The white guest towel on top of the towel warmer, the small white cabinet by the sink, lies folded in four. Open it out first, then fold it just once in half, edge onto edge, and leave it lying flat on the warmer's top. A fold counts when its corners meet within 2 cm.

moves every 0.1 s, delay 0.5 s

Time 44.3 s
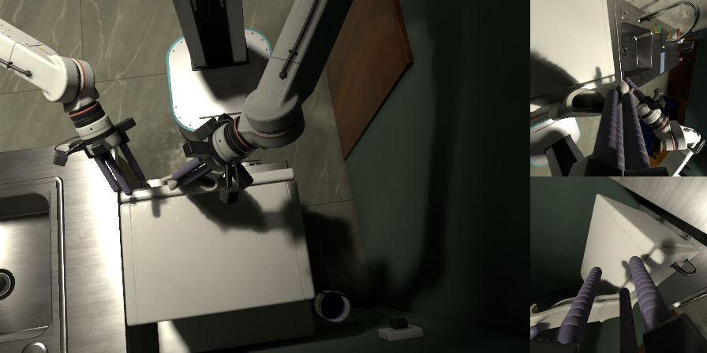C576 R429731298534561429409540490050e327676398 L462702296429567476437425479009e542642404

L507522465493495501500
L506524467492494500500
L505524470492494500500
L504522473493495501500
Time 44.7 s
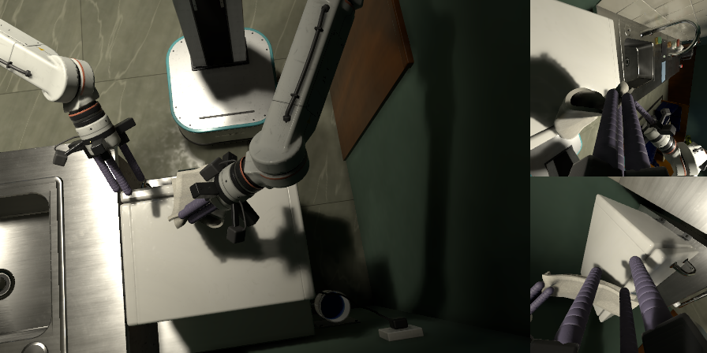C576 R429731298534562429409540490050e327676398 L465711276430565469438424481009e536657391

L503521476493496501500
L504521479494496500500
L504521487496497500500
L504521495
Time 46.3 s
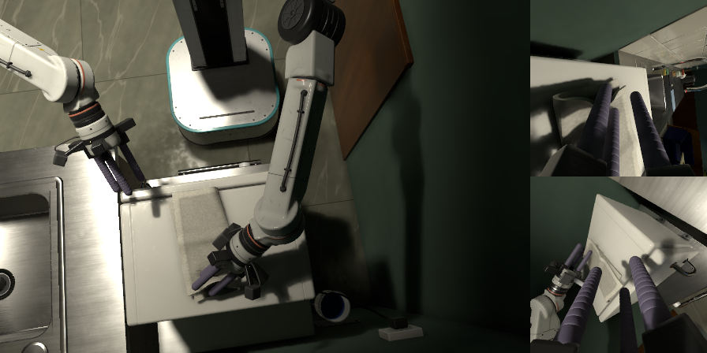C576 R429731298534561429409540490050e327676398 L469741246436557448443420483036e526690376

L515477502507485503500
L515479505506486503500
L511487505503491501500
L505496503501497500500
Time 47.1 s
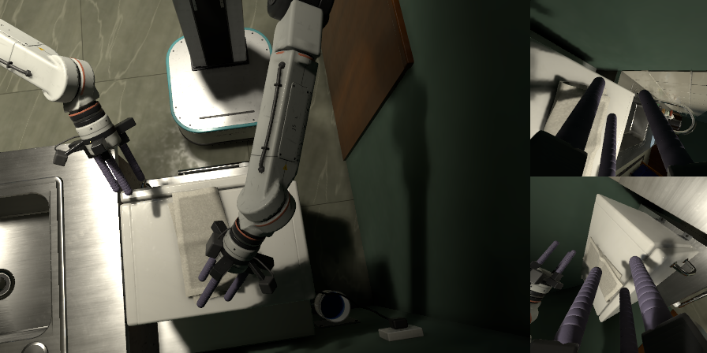C576 R429731298534561429409540490050e327676398 L475725243456564437464423447060e519672381

hold
hold
L501498503
Le495503499
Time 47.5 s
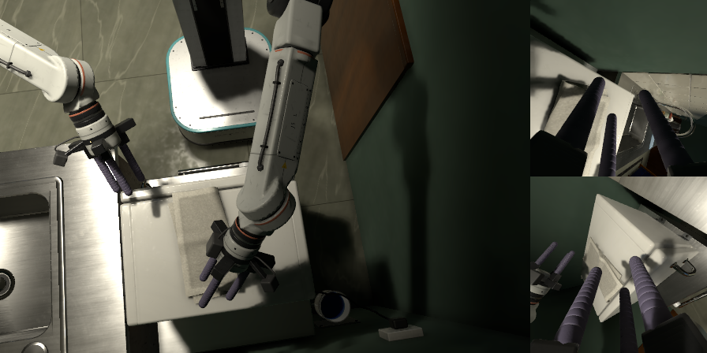C576 R429731298534562429409540490050e327676398 L476726243457564437464423447060e519673381

Re501503497 L502498503
hold
hold
hold
R518502497500504500503 L493506502501490499500
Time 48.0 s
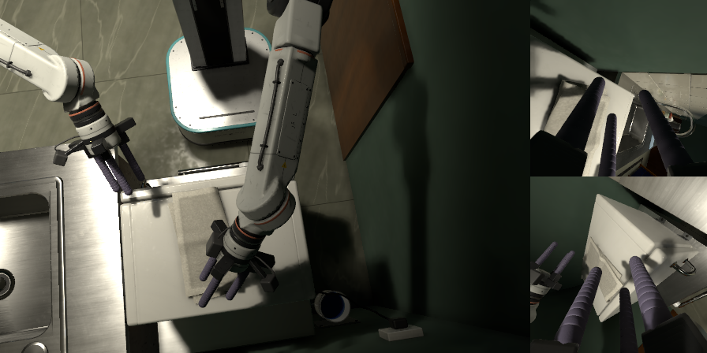C576 R429731298534561429409540490050e327676398 L476726243457564437464423447060e519672381

R534505493500508500504 L485513502503480499503
R538507493500509501500 L482514502503478499500
R536506493499508501500 L485512502502479499500
R524503496499505500500 L490507503501486499500
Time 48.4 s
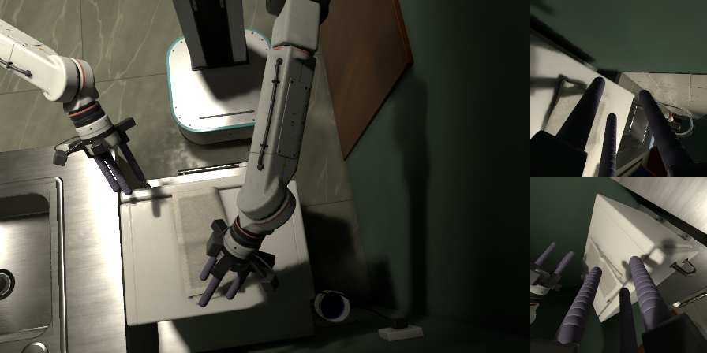C576 R429731298534561429409540490050e326677398 L476726243457564437464423447060e518672381

R509500501 Le492508498
Le507506495
R501498502 Le510507494
Le510508494
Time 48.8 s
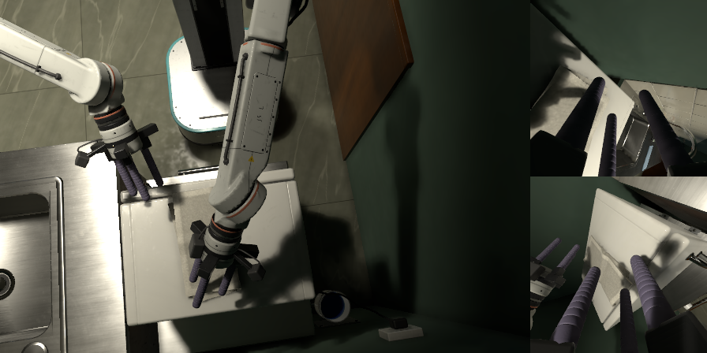C576 R440733295527562426408539499054e338671388 L470730243472567431477426437061e505669383

Le509508494
Le509508495
Le509509495
R501498502 Le509509495
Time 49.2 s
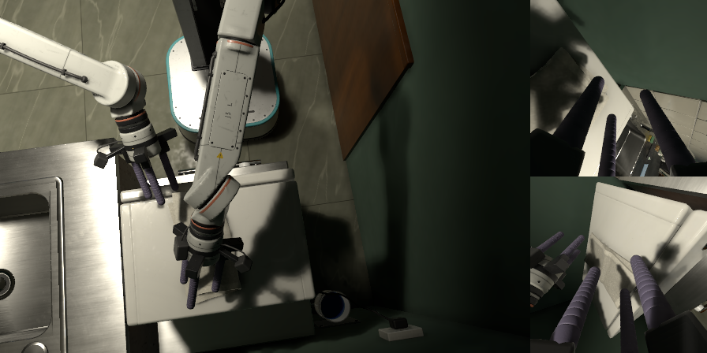C576 R446734294524561425408539503054e345669383 L467732243482568429484427434063e498669384

Le509509495
Le509510494
Le509510495
Le508510495
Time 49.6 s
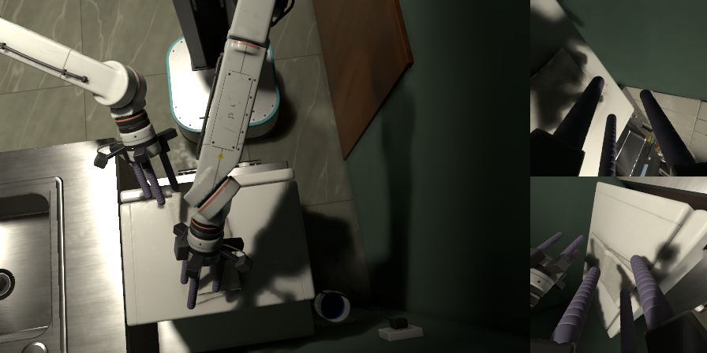C576 R446734294524561425408539503054e345669383 L467732243482568429484427434063e503669383

Le508510495
Le508512494
Le508512494
Le508512495
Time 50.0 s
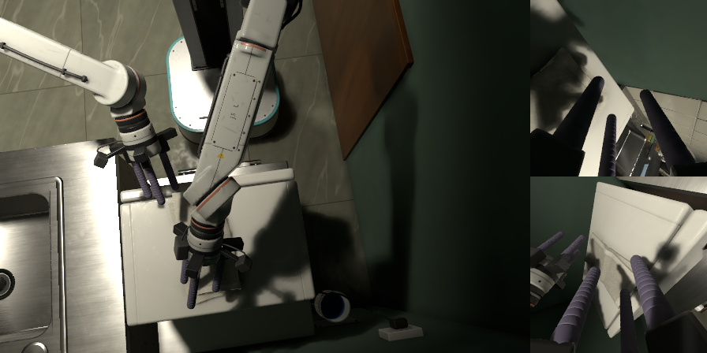C576 R446734294524561425408539503054e345669383 L468732243482568429484427434063e507670382

Le508512495
Le508513495
Le507513495
Le507515494
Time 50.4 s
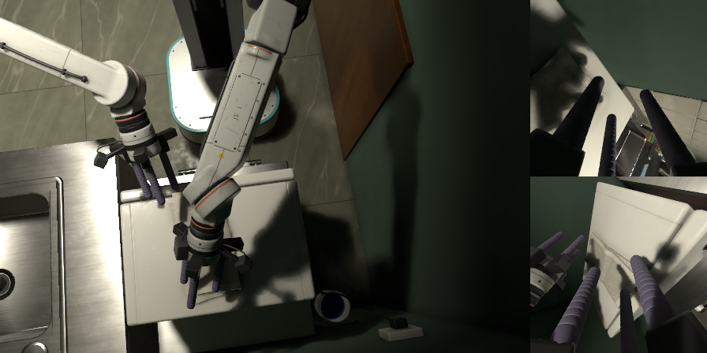C576 R446734294524561425408539503054e345669383 L468732243482568429484427434063e512672381

Le507516494
Le506515495
R509501499500502500503 L497503502501494500503
R525503495500506500500 L490509502502485499500e466514497
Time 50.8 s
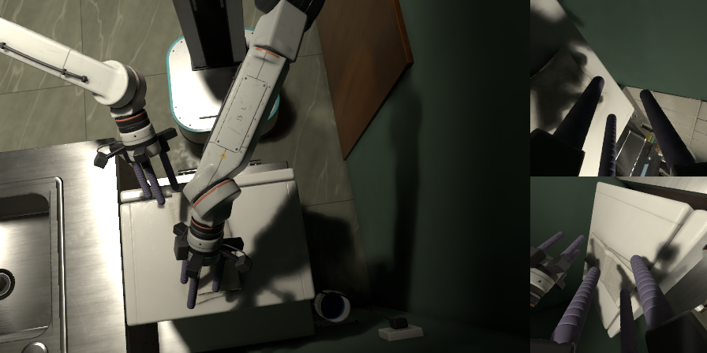C576 R446734294524561425408539503054e345669383 L468732243482568429484427434063e516675380

R528504495500507500500 L486509503501484499500e464516497
R515502498
hold
hold
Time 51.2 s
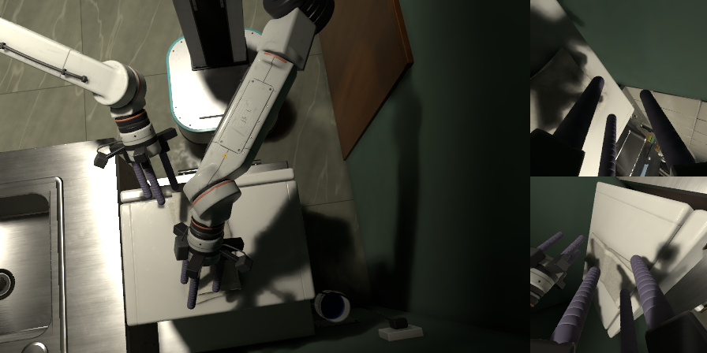C576 R447734294524561425408539503054e347669382 L468733243483568429485427434063e517678379

L499498504500500500500
hold
hold
hold
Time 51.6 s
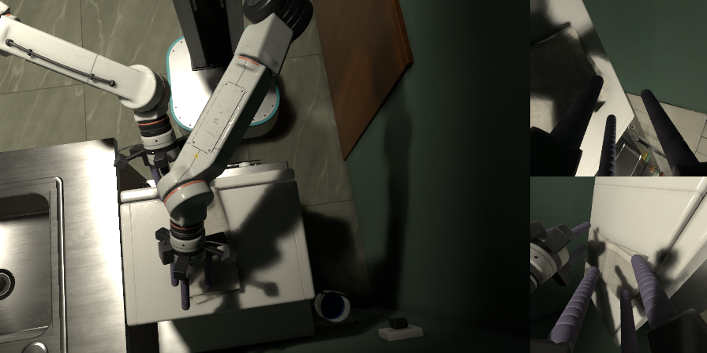C576 R455736291518562423409539510057e356667376 L464736243495569428495428431066e509680378

hold
L502498502
hold
hold
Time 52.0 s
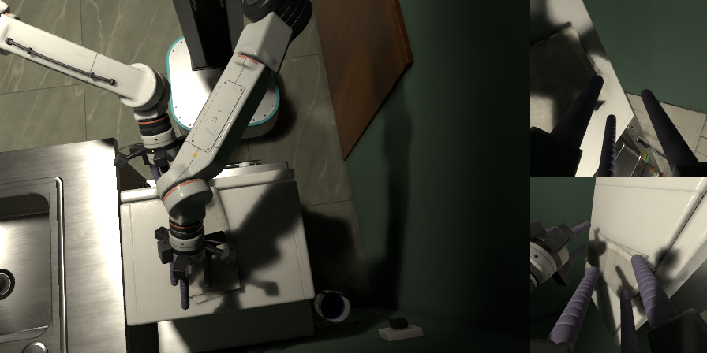C576 R455736292519561423409540509057e356667377 L463736243495570428495428431066e509681378

hold
R500506501 L501505503500500497500
R500513501501500500500 L501511503499500495500
R500513501 L500513502499500496500
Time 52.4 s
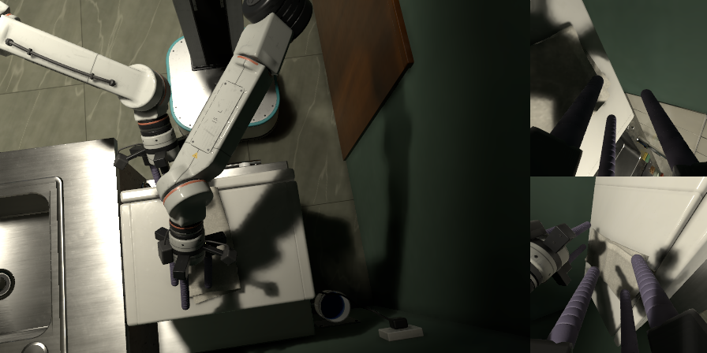C576 R455736292519561423409539509057e356667377 L464736243495570428495428431066e509681378

R501510501 L500510502
R501507502 L501506503
R501504502499500500491 L502503503500500500489
R503502503 L504502504500500501500
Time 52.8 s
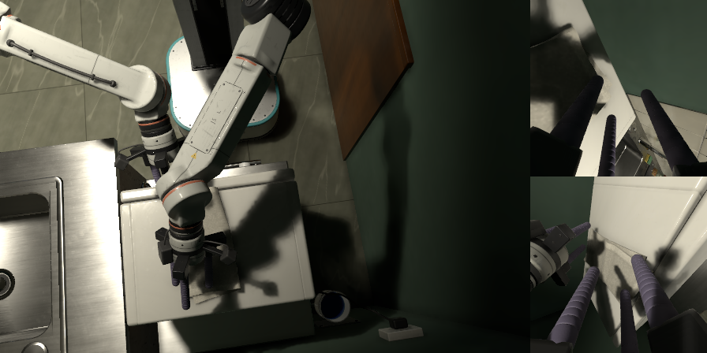C576 R455739292519562424409539510057e356668376 L464738243498569428492428431066e507682378

R504502504500500500490 L505502504500500502479
R504502503500500500490 L507501504500500503500
R504502503500500500490 L507500504501500505490
R505501503500500501492 L507499503501500505500
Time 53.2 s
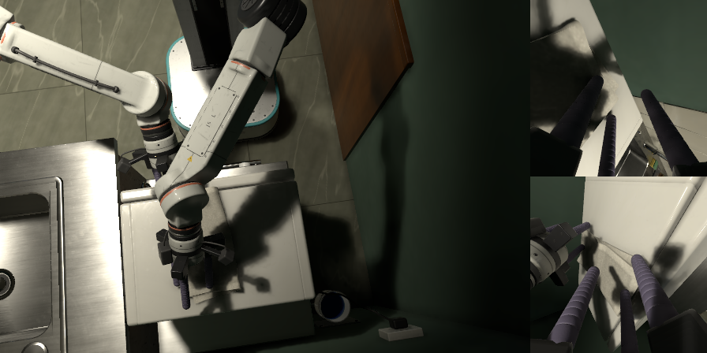C576 R455742292519561423409540510057e356670375 L464742243499569428491428431066e506683378

R505501503500500502490 L505499503500500505490
R504501503500500502492 L506500504500500504500
R504501504499500503490 L506501504500500502491
R504500504499500504500 L506501503500500501500
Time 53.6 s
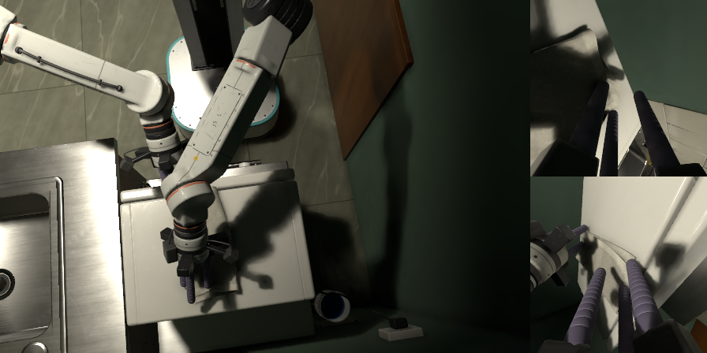C576 R456743293519561423409540510036e357670374 L466743244496570428495428431035e510681378

R504500503499500504492 L505501503500500501484
R504501503499500503492 L505501504500500502500
R504501503500500503500 L504501503500500502500
R502500502500500502495 L504500502
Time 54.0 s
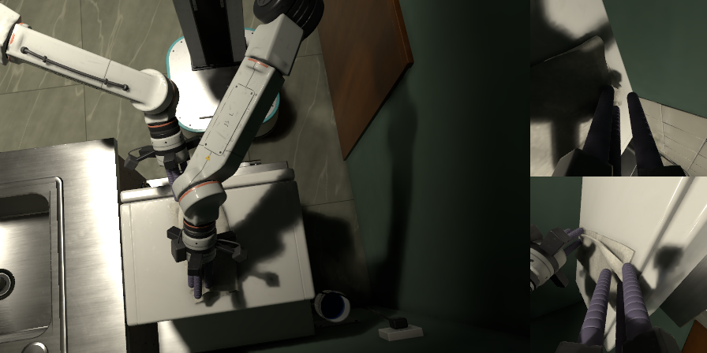C576 R458744294517562423408537509016e360669373 L468743245492569428498428431016e514679378

R501500502500500501495
R501500502500500500495
R501499501 L501498502
R503491502502500495500 L504492502500500498500
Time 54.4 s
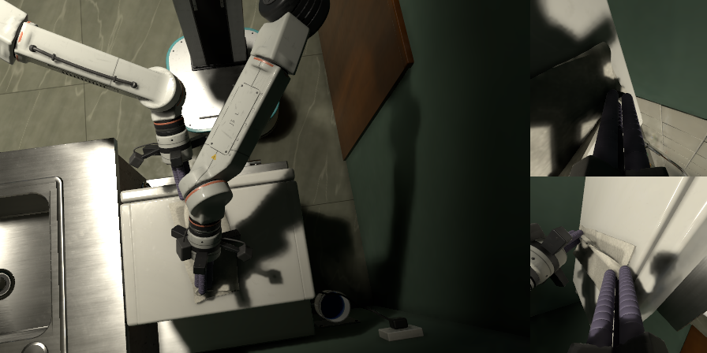C576 R459744295514561422406533509009e364667373 L470744245491569428500428431009e517678379

R506482502503500490500 L507484503500500497500
R507478502 L507479504500500496500
R507480503500500500500 L506481505500500496500
R505488502 L504488503499500497500
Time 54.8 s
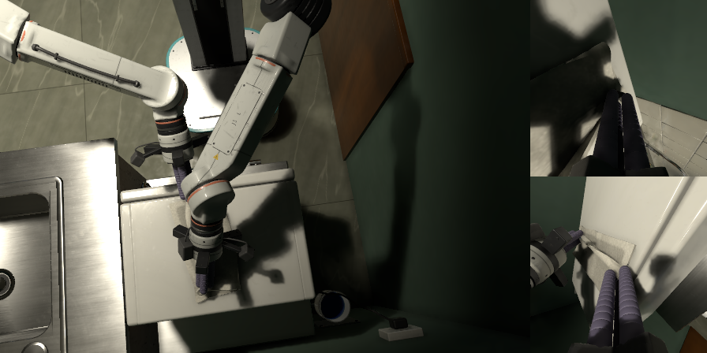C576 R459744295514561422406532509009e364667373 L470744245491569428500428430009e517678379

R503495501 L503496502
hold
hold
hold
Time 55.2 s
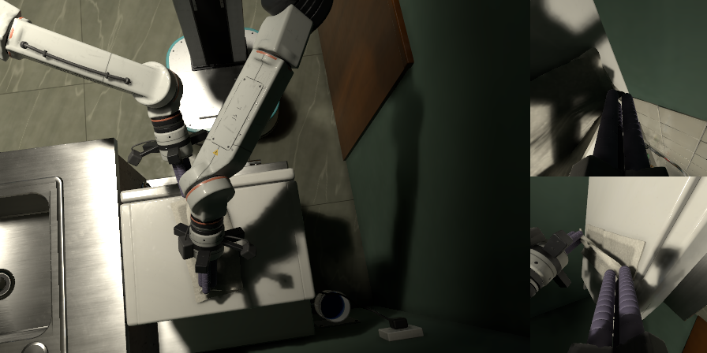C576 R461737295519562424409540510009e360668374 L472738246494570429497428430009e518675380

hold
R513485504499500500500 L513484504
R524472506499499500500 L525471506
R532472508 L533470509500501501500e528489506
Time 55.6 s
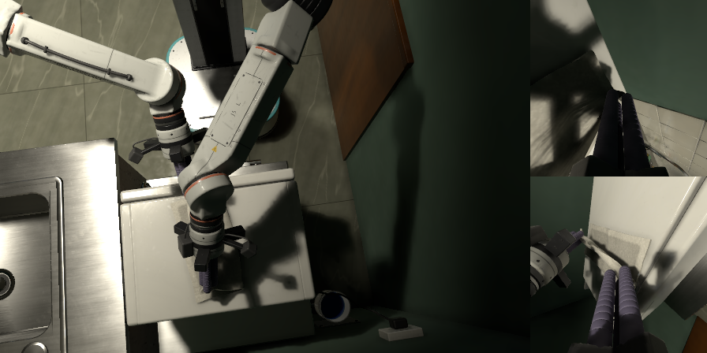C576 R462736295518562424408539510009e362666374 L473736246495569428495428431009e517673380

R536480508 L536480509e530495505
R537494507 L537493508e528497505
R535506506 L536506507e526500504
R531515505 L532517507e522504502
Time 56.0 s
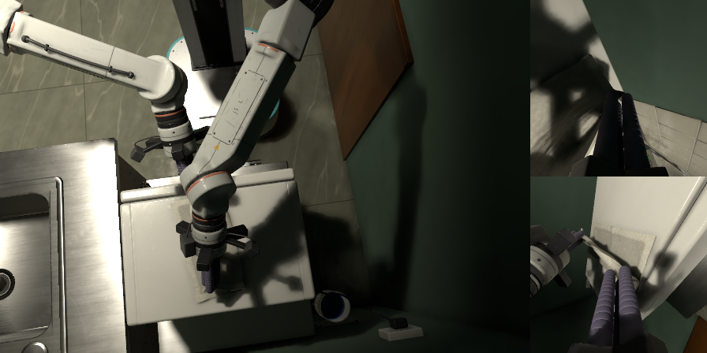C576 R467730296519561423409539509009e365663374 L478730247496569428495428431009e522669382

R526521505 L527521507e518507501
R522523505 L522522506e514509499
R518522504 L518522505e510510498
R514520504 L514520505e507510497
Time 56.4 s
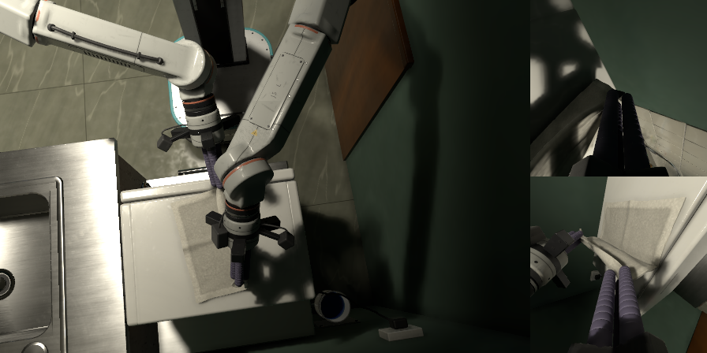C576 R483726299519562424408539509009e379660372 L494726250494569428495428431009e535665386

R510516503500500500511 L511517504500500500511e505510497
R505508501 L505507502500500500500e502509496
R503499501500500499527 L502499501500500500527
R504494500 L504494500
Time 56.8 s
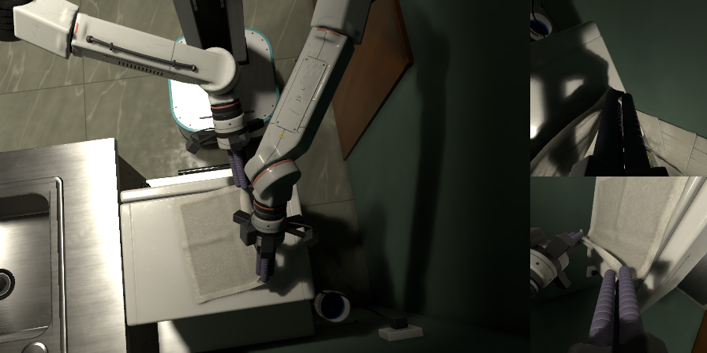C576 R493737300519562423408539509009e391664368 L505737252494569428495428431009e542666387

R507492501499500500509 L507492501500500499509
R511490501 L510490501
R513488502500500500503 L512488502500500500504
R513486503 L513486503
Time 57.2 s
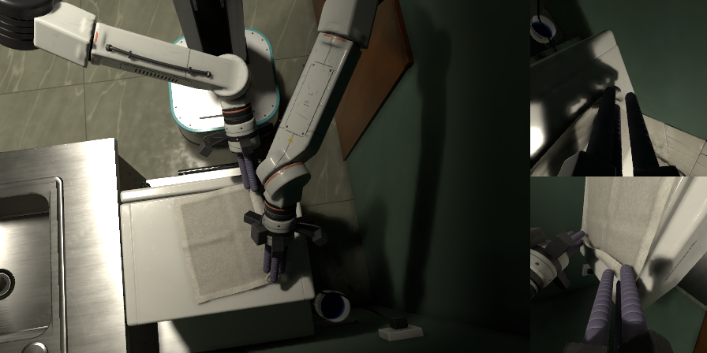C576 R497741301518562423408539509026e394666366 L508741252494569428496428431025e544667387

R511484503 L512485503
R507489503 L507489503
hold
hold
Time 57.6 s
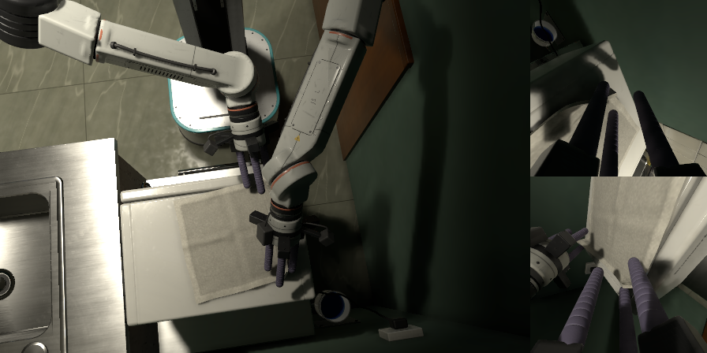C576 R502737301519561423409539509048e398665367 L512737252495569428495428431048e547667389

hold
hold
L499498501
R498499501 L497498501
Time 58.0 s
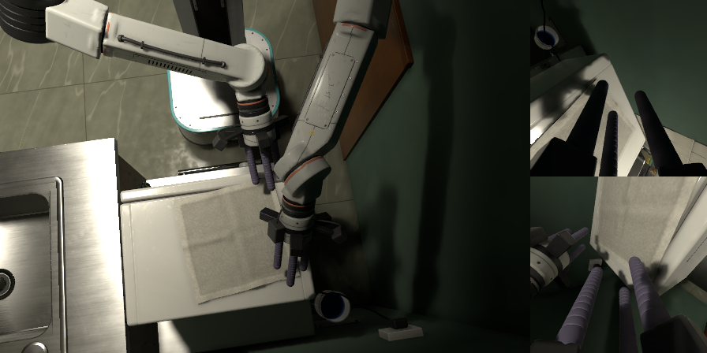C576 R505733301519561423408539509048e401663368 L516733253494569428495428431048e550666390

R497499501
hold
hold
hold
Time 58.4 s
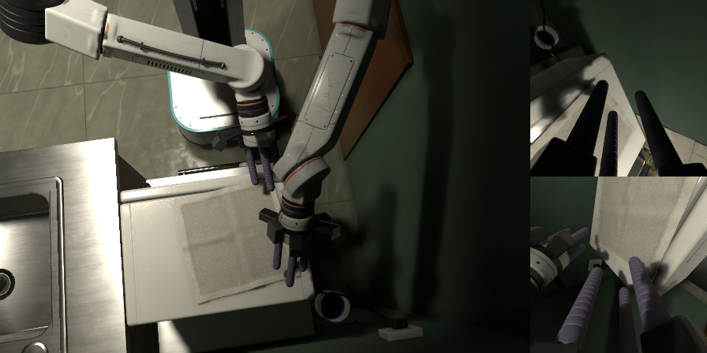C576 R505733301519561423409539509048e401663368 L516733253495569428495428431048e550666390

R482499495499498500504 L481499497499500500504
R463500489499496500507 L462500493498499500508
R453500487499495499500 L452501491e466510485
R453501487499495499503 L453501491498499499504e468513485
